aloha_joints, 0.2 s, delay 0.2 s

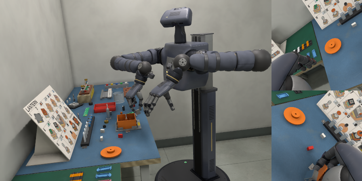R joints 90 -3 -90 100 61 -93 102, 427 144 126, -15 5 -99, 99 1 -15, 6, tips 15 32 124, 16 62 125, 7 45 63, -10 43 56, -22 42 51. L joints 56 101 -50 127 86 -58 22, 421 390 194, 0 0 -100, -99 17 0, 96, tips 15 12 123, 21 -106 124, 4 -106 125, -13 -107 122, -28 -104 102. Torso joints 637. Base. Camera 873 1262 555, -36 -90 -26, -92 39 -9
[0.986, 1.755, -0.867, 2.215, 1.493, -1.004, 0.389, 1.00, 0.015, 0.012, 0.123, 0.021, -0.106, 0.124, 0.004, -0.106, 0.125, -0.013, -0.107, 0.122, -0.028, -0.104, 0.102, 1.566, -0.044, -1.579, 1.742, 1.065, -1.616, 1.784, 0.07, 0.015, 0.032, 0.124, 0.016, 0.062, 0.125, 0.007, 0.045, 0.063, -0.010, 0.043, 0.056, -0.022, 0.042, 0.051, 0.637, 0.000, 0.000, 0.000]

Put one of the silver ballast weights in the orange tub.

[0.986, 1.759, -0.868, 2.216, 1.495, -1.000, 0.388, 1.00, 0.015, 0.012, 0.123, 0.021, -0.106, 0.124, 0.004, -0.106, 0.125, -0.013, -0.107, 0.122, -0.028, -0.104, 0.102, 1.567, -0.046, -1.579, 1.743, 1.065, -1.618, 1.786, 0.00, 0.017, 0.045, 0.120, 0.018, 0.050, 0.122, 0.007, 0.045, 0.063, -0.011, 0.044, 0.056, -0.022, 0.042, 0.051, 0.637, 0.000, 0.000, -0.207]
